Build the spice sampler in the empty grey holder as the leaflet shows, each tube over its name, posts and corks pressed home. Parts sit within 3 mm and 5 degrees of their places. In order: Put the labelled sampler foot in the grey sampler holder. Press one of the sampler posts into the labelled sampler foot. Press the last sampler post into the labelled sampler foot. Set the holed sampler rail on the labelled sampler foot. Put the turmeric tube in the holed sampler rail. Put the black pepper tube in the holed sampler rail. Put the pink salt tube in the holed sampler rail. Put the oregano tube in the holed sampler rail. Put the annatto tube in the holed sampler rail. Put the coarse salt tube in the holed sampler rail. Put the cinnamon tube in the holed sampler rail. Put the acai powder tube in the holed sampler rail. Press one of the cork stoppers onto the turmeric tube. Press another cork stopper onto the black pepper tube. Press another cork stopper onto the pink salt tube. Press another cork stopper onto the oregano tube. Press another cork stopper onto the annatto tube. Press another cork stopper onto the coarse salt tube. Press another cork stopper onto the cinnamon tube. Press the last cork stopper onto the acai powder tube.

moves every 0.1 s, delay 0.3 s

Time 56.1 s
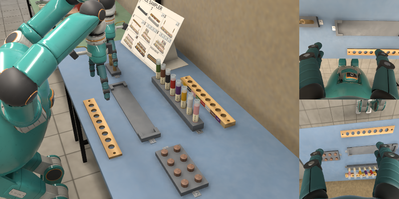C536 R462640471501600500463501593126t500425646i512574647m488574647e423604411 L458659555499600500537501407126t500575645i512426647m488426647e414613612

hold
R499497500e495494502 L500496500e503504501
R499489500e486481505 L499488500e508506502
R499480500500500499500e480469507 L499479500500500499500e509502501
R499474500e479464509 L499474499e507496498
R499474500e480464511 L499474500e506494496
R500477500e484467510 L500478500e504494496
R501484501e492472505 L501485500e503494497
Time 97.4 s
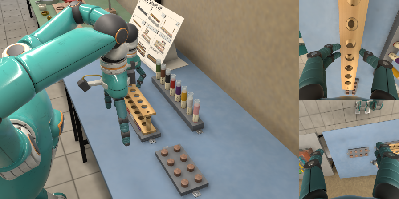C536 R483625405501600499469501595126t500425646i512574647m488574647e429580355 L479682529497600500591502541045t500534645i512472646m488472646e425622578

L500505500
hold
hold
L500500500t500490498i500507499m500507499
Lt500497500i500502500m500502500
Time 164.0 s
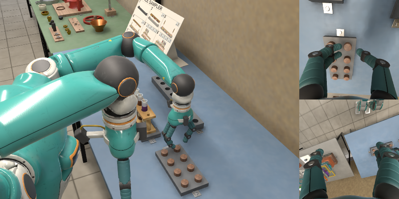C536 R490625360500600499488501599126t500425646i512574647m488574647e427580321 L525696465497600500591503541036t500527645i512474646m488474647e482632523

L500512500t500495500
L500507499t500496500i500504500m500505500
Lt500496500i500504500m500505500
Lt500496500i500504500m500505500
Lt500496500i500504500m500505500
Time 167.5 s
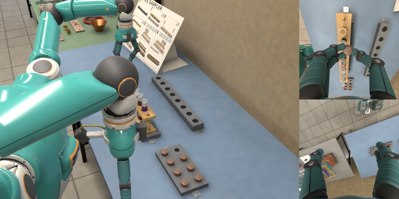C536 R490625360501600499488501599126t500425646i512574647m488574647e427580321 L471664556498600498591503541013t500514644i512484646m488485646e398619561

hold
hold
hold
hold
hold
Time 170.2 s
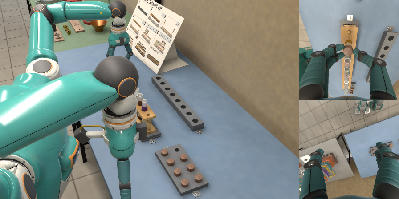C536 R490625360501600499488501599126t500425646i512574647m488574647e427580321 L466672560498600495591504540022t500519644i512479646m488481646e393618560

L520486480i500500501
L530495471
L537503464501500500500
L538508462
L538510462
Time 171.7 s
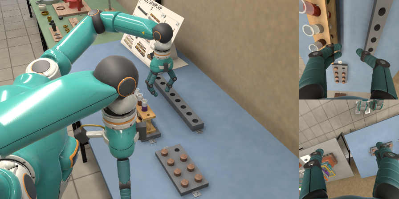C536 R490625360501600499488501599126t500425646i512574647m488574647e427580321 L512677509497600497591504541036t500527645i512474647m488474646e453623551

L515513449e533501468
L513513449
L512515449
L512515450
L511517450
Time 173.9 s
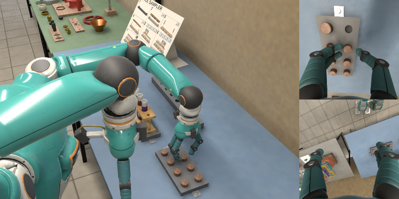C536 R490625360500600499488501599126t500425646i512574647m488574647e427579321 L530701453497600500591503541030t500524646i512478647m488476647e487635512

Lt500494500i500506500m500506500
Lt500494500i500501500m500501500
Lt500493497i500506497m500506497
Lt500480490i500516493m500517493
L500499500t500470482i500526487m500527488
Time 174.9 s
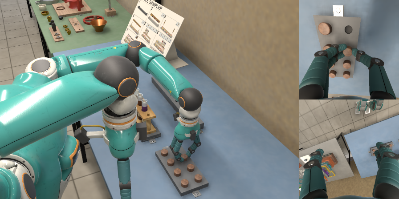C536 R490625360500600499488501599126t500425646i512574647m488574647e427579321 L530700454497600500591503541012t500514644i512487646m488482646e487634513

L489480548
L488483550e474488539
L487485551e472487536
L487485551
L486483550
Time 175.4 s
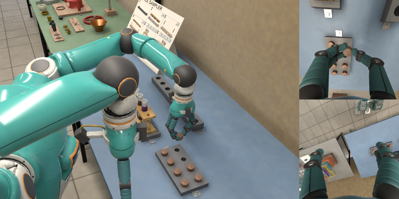C536 R490625360500600499488501599126t500425646i512574647m488574647e427580321 L525688473497600499591503541012t500514644i512487646m488482647e476627531

L482485550
L480485549500500500500
L477485547
L474485545
L471485544
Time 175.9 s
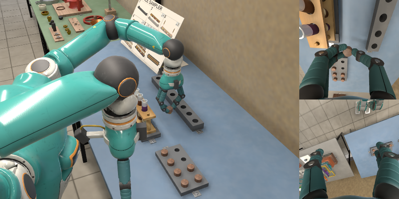C536 R490625360500600499488501599126t500425646i512574647m488574647e427580321 L516680500497600499591503541012t500514644i512487646m488482647e457623549

L469485542
L467485541
L465485539
L463485538
L462486537
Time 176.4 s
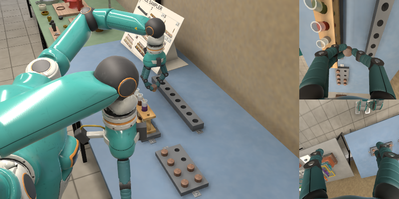C536 R490625360500600499488501599126t500425646i512574647m488574647e427580321 L499671524497600498591503541012t500514644i512487646m488482647e433620559

L462488536
L464492535
L471497529e466502499
L478502521
L488505511
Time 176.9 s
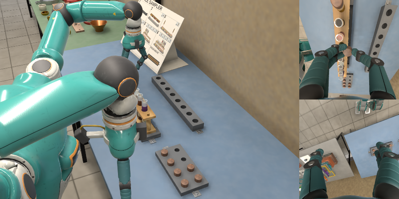C536 R490625360500600499488501599126t500425646i512574647m488574647e427580321 L478664544497600498591503541012t500514644i512487646m488482647e407618562

L496505505
L500503501m500530485
hold
hold
hold
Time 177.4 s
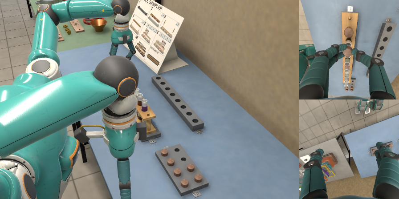C536 R490625360501600499488501599126t500425646i512574647m488574647e427580321 L470665551497600498591504540012t500514644i512487646m488482647e399619561

L500500500
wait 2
L499505501498500500500
L499509502497500500500
L499511501
L500511500499500500500
L500511500
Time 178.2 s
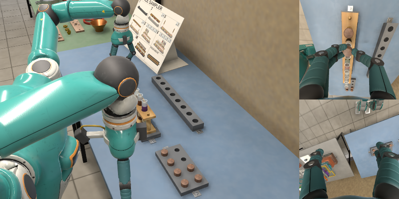C536 R490625360500600499488501599126t500425646i512574647m488574647e427580321 L470667551497600496591505540012t500514644i512487646m488482647e399619561

L500512500
L500512500
L500515500
Lt500470481m500528487
L499513501
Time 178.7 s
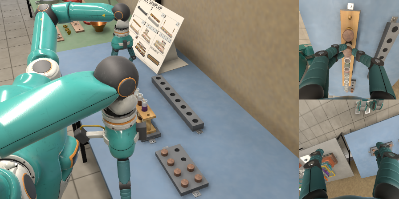C536 R490625360501600499488501599126t500425646i512574647m488574647e427580321 L470672551498600495591504540012t500514644i512487646m488482646e398618561

hold
hold
L500506500t500477488i500519492m500522492
L500501500t500492497i500507498m500508498
L500501500t500501500i500499500m500499500
L500501500t500502500i500498500m500498500
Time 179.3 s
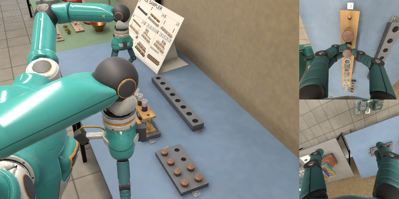C536 R490625360500600499488501599126t500425646i512574647m488574647e428580321 L470673551497600495591504540011t500513643i512488645m488481646e398619561

Lt500503500i500497500m500497500
L500499500t500503500i500496500m500497500
L501489499t500509501i500488501m500493500
L503479497t500509501i500486501m500495500
L511479489i500491501m500498500
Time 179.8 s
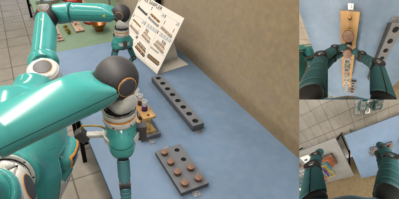C536 R490625360501600499488501599126t500425646i512574647m488574647e427580321 L470672552497600495591505540018t500517644i512485645m488478647e398618561

L520485480t500504501i500497500
L530494470501500501500
L537502464
L539508461
L538511461e548502494
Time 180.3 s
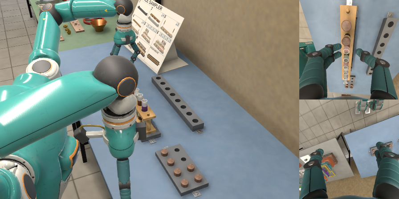C536 R490625360501600499488501599126t500425646i512574647m488574647e427580321 L476664546497600495591505540035t500526645i512474646m488474647e409618562

L537512461500500499500e547500490
L537512460e547502487
L535514459e547505484
L533514457e545504481
L531513455
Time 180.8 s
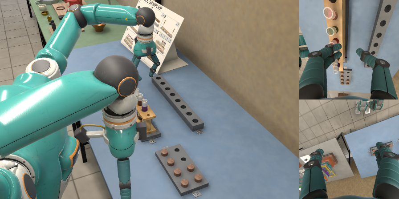C536 R490625360501600499488501599126t500425646i512574647m488574647e427580321 L498669525496600496591505540036t500527645i512474646m488474647e436619558

L528514454501500499500
L526514453
L524513452
L521513450
L518513449
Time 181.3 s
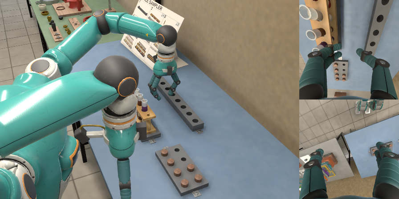C536 R490625360501600499488501599126t500425646i512574647m488574647e427580321 L515676501496600498591504540036t500527645i512474646m488474647e461623546

L515513449500500500500e530504463
L514514448e527503461
L513514448
L512514448
L511517449
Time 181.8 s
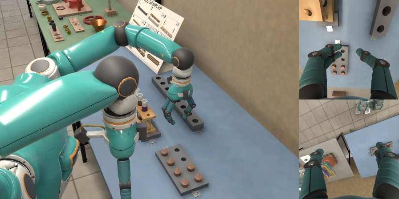C536 R490625360500600499488501599126t500425646i512574647m488574647e427580321 L527683474496600499591504540036t500527645i512474646m488474647e479626526

L511518452501500500500
L509518462
L506516474
L503512487
L501507495
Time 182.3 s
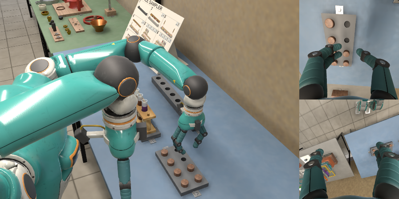C536 R490625360500600499488501599126t500425646i512574647m488574647e427579321 L534692447496600500591504540036t500527645i512474646m488474647e490631503

L500503499500500499500
hold
hold
hold
hold
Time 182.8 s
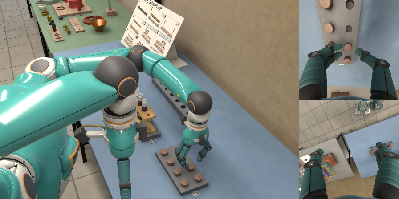C536 R490625360500600499488501599126t500425646i512574647m488574647e427580321 L535697442497600500591503540036t500527645i512474646m488474647e491633499

L500506500
L501512500499500500500t500496500i500503500m500504500
L500513500t500495500i500504500m500505500
L500511500i500504500m500505500
L500507500t500495500i500504500m500505500
Lt500495500i500504500m500505500
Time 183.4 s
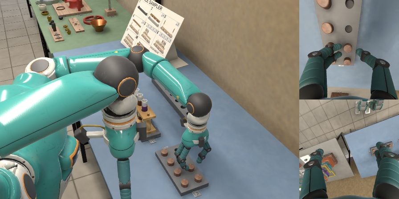C536 R490625360500600499488501599126t500425646i512574647m488574647e427580321 L536700442497600499591503540033t500525645i512475646m488475647e491635500

Lt500495500i500504500m500505500
Lt500495500i500504500m500505500
Lt500495500i500504500m500500499
Lt500501500i500501500
Lt500488495i500509497m500511496
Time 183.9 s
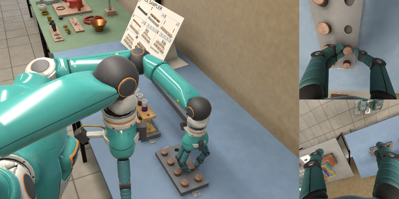C536 R490625360500600499488501599126t500425646i512574647m488574647e427580321 L535702442497600499591503540019t500518645i512481646m488482647e491636500

L500498500t500477488i500518493m500521492
L500490501t500476487i500519492m500521492
L499482504t500477488
L496478516t500478489
L493477530m500519493
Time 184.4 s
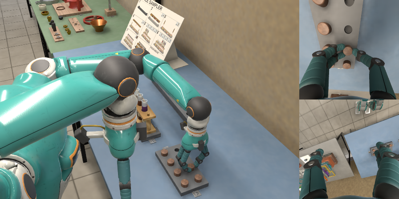C536 R490625360500600499488501599126t500425646i512574647m488574647e427580321 L535702442497600499591503540014t500515645i512483646m488484646e491635500

L490478542
L488481549
L488483551t500477488i500520492m500520492
L487484552t500474486i500522490m500523490
L486485552t500478489i500519492m500519492
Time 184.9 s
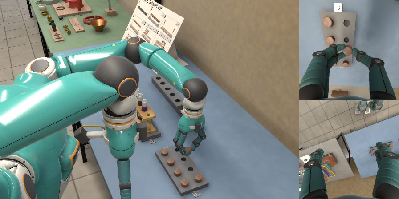C536 R490625360500600499488501599126t500425646i512574647m488574647e427580321 L532691454497600499591503540013t500514644i512483646m488484646e487630512

L485486551e471490538
L482485550500500500500e468488536
L479484549
L476485548
L474485547
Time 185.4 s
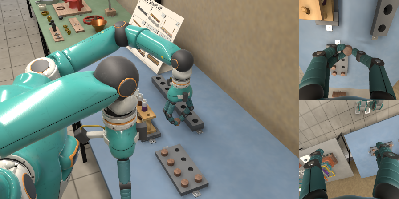C536 R490625360500600499488501599126t500425646i512574647m488574647e427580321 L523681485497600498591503540013t500514644i512483646m488485646e469623539

L472485544
L469485543
L466485541
L464485540
L463486539t500477488i500520491m500520491
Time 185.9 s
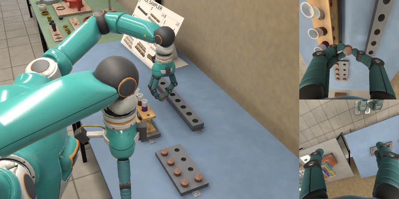C536 R490625360500600499488501599126t500425646i512574647m488574647e427580321 L508673510497600498591503540013t500514644i512483646m488485646e446620554

L462487537t500479489i500519492m500518492
L462488537
L463491536
L470497530501500501500
L478502522
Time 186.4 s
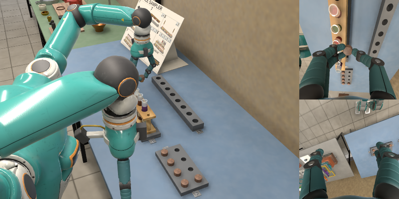C536 R490625360500600499488501599126t500425646i512574647m488574647e427580321 L487665530497600498591503540013t500514644i512483646m488485646e419618562

L488504512
L496505505
hold
hold
L500500500
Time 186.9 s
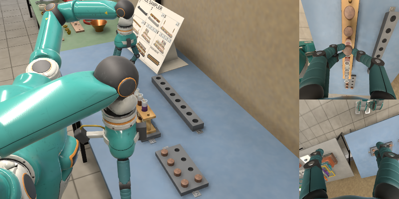C536 R490625360500600499488501599126t500425646i512574647m488574647e427580321 L474665542497600498591504540013t500514644i512483646m488485646e405618561

hold
hold
L500504500499500499500
L500509499497500498500
L500511499498500498500
L500511500
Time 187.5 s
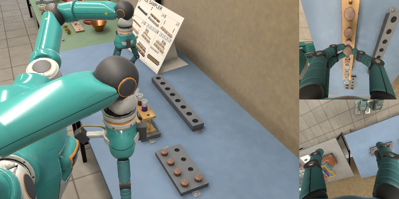C536 R490625360500600499488501599126t500425646i512574647m488574647e427580321 L474666542497600498591503541013t500514644i512483646m488485646e405618561

L500511500
L500511500
L500512500
L500514500t500476487i500521490m500521491
L499514500t500472485i500522491m500523490
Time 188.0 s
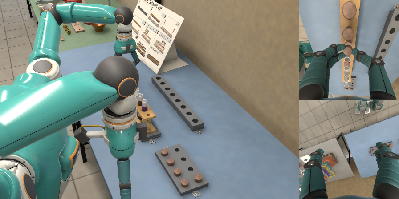C536 R490625360501600499488501599126t500425646i512574647m488574647e427580321 L474672542499600496591502541013t500514644i512483646m488485646e403618561

Lt500469482i500524490m500525488
hold
hold
L500506501t500484493i500513496m500513495
L500501501t500501500i500501500m500500501e501503501
L500501501t500502500i500499500m500499500e500504501
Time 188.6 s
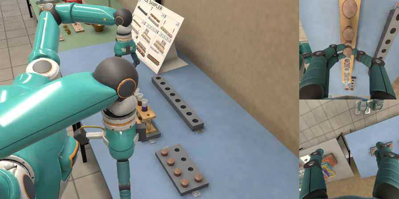C536 R490625360500600499488501599126t500425646i512574647m488574647e427580321 L474673542500600496591502541012t500514644i512484644m488486645e403618561

Lt500502500i500498500m500498500
Lt500502500i500497500m500497500
L500498499t500507500i500493500m500492500
L501488499t500509501i500491501m500490501
L503479498i500494501m500493501
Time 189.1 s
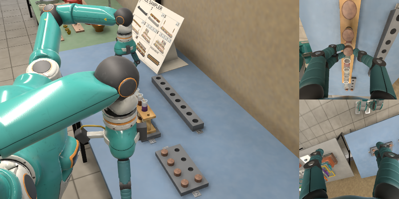C536 R490625360500600499488501599126t500425646i512574647m488574647e427580321 L474673542499600496591503541018t500518644i512481645m488483646e403619562

L511479489i500498501
L521485478
L531494469
L537503463
L539508461e553498491
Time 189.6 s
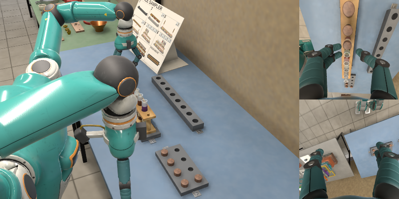C536 R490625360501600499488501599126t500425646i512574647m488574647e427580321 L478665539499600496591502540035t500526645i512473646m488475647e410618562

L539510461
L538511460500500500500
L536514460
L536514458
L534514456
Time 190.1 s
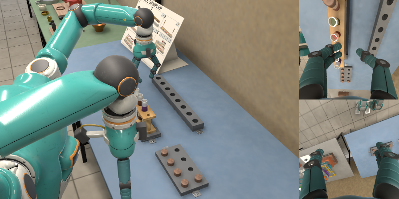C536 R490625360501600499488501599126t500425646i512574647m488574647e427580321 L498667519498600497591503540035t500527645i512474646m488475647e439619557

L531514455
L528513454500500500500
L525513453e537503466
L523513451
L521513450
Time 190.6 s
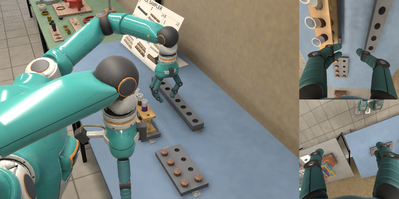C536 R490625360500600499488501599126t500425646i512574647m488574647e427580321 L517675496498600497591503541035t500527645i512474646m488475647e464622543

L519514449
L516513448501500500500
L514513448
L513514447
L512515447
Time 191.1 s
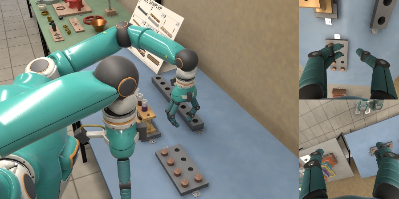C536 R490625360500600499488501599126t500425646i512574647m488574647e427580321 L530682469497600498591503541035t500527645i512474646m488475647e482626521

L512517448
L512518452
L509518462500500500500
L506516474
L503512486
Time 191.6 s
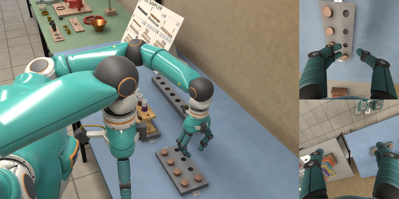C536 R490625360500600499488501599126t500425646i512574647m488574647e427580321 L538690441497600499591503541035t500527645i512474646m488475647e491631494

L501507495
L501504499
hold
L500500500
hold
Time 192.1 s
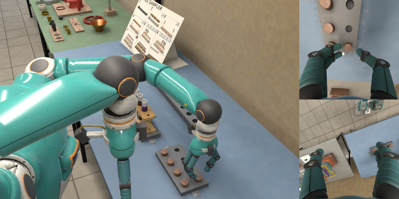C536 R490625360500600499488501599126t500425646i512574647m488574647e427580321 L541696431497600499591503541035t500527645i512474646m488475647e492635486

hold
L500505500
L499511500t500497500i500504500m500504500
L499514500501500500500t500496500m500505500
L500511500i500504500m500505500
L500506500t500496500i500504500m500505500
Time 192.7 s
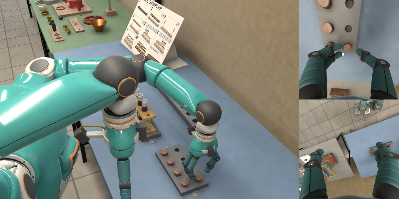C536 R490625360500600499488501599126t500425646i512574647m488574647e427580321 L541699431497600499591503541034t500526645i512475646m488475647e492636486

L500502500t500496500i500504500m500505500
Li500504500m500505500
Lt500496501i500504501m500505500
Lt500496501i500504501m500499500
Lt500496500i500505500
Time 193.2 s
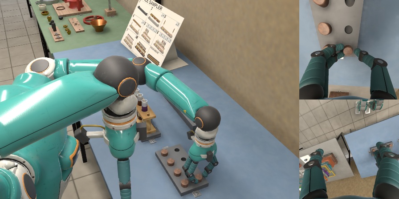C536 R490625360500600499488501599126t500425646i512574647m488574647e427580321 L540702431497600500591503541022t500520645i512481646m488482647e492638486

Lt500499499i500502499m500503499
L500499500t500487494i500511495m500513496
L500491500t500477489i500519492m500521492
L500482503t500476488i500520492m500520492
L497478514i500519492
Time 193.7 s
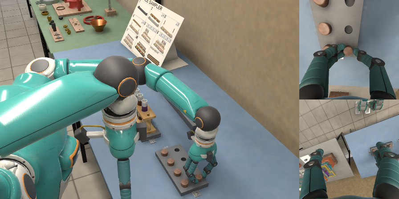C536 R490625360500600499488501599126t500425646i512574647m488574647e427580321 L540702431497600500591503541017t500517645i512483647m488483647e492638486

L493479527t500477488m500519492
L491480538t500476488i500519492
L490482545i500520491m500520491
L488484548t500475487i500521491m500521491e486486549
L487485549
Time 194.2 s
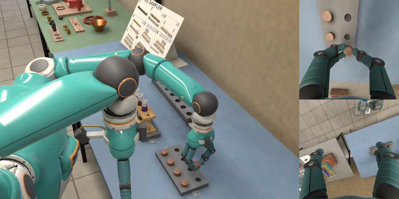C536 R490625360500600499488501599126t500425646i512574647m488574647e427580321 L538691441498600500591502541014t500515644i512485646m488485646e491631497

L487485549t500473486i500523490m500523490
L487486548t500470483i500525488m500525488
L485486548
L483486547
L480487546
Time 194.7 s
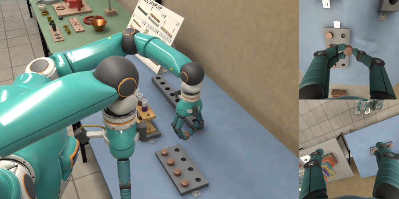C536 R490625360500600499488501599126t500425646i512574647m488574647e427580321 L530683467497600499591503541013t500515644i512485646m488485646e481625522

L478487545t500469482i500526487m500526487
L475486544
L473485543
L471486541e461492529
L469486539e459491526
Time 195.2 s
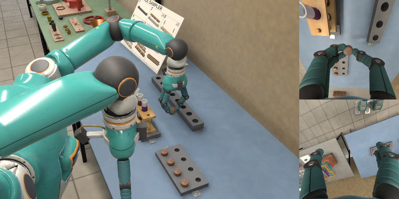C536 R490625360500600499488501599126t500425646i512574647m488574647e427580321 L518676492497600499591503541013t500515644i512485646m488485646e464622542

L467486538
L466486537
L465487536
L464488536
L465490536
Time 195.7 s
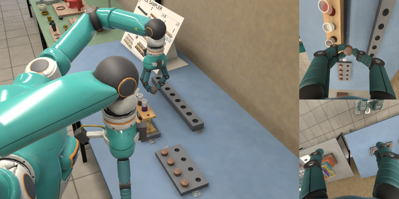C536 R490625360500600499488501599126t500425646i512574647m488574647e427580321 L502669511497600499591503541013t500515644i512485646m488485646e446619554

L466494534
L473499526
L481502519
L490504510
L497505504
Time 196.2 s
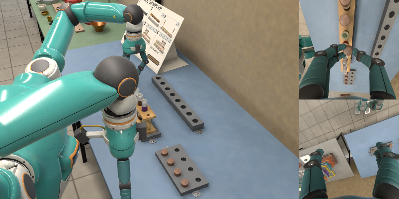C536 R490625360500600499488501599126t500425646i512574647m488574647e427580321 L481664531497600498591503541013t500515644i512485646m488485646e416618562

L500503501
L500501500
hold
hold
hold
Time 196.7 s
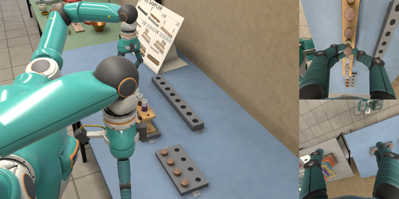C536 R490625360500600499488501599126t500425646i512574647m488574647e427580321 L478666533497600498591504541013t500515644i512485646m488485646e412618562

L500505500498500499500
L500509499496500499500
L499510499497500499500
L499510500
L500511500
L500512500
L500512500
